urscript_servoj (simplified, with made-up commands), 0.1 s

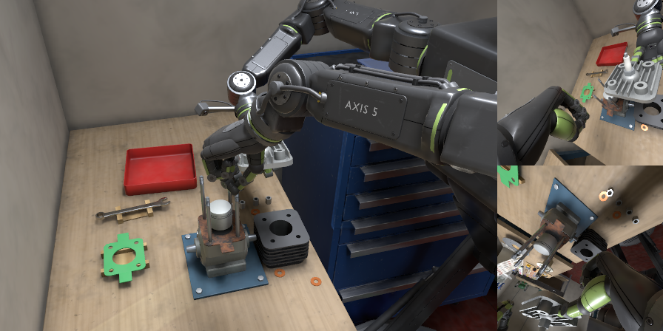R joints 89 86 -113 111 151 -54 86, 360 -228 188, 11 98 15, -6 16 -99, 31, tips 30 -8 123, 19 33 77, 6 44 74, -10 40 66, -22 39 59. L joints 115 16 -106 95 97 -47 28, 477 -79 281, 0 1 -100, -60 80 0, 0, tips 17 -44 119, 25 -48 125, 7 -46 123, -10 -42 59, -22 -40 54. Torso joints 432. Base. Camera 666 440 706, -31 -76 -57, -93 38 0
right: servoj([1.5488, 1.5056, -1.9799, 1.9369, 2.6431, -0.9350, 1.4970])
right: rq_move(173)
right: set_thumb([0.030, -0.008, 0.123])
right: set_index([0.019, 0.033, 0.077])
right: set_middle([0.006, 0.044, 0.074])
right: set_ring([-0.010, 0.040, 0.066])
right: set_little([-0.022, 0.039, 0.059])
left: servoj([2.0108, 0.2795, -1.8438, 1.6539, 1.6905, -0.8141, 0.4880])
left: rq_move(255)
left: set_thumb([0.017, -0.044, 0.119])
left: set_index([0.025, -0.048, 0.125])
left: set_middle([0.007, -0.046, 0.123])
left: set_ring([-0.010, -0.042, 0.059])
left: set_little([-0.022, -0.040, 0.054])
set_torso([0.432])
set_base([0.000, 0.000, 0.0000])

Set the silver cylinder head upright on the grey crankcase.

right: servoj([1.5477, 1.5055, -1.9796, 1.9365, 2.6488, -0.9344, 1.4907])
right: rq_move(156)
right: set_thumb([0.029, -0.014, 0.122])
right: set_index([0.019, 0.033, 0.076])
right: set_middle([0.006, 0.044, 0.075])
right: set_little([-0.021, 0.039, 0.059])
left: set_thumb([0.020, -0.066, 0.108])
left: set_index([0.020, -0.036, 0.119])
left: set_middle([0.004, -0.036, 0.117])
left: set_ring([-0.010, -0.042, 0.058])
left: set_little([-0.022, -0.041, 0.052])
set_base([0.000, 0.000, 0.0001])
